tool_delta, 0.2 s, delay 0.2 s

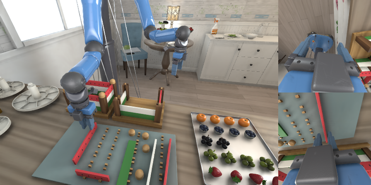R -230 457 403, 0 100 1, -98 0 18, 24. L 240 375 790, 0 100 0, -55 0 -83, 94. Base. Camera 539, 0 57 82, 100 1 0

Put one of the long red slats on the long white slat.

R499500531 L500500500 B500500500
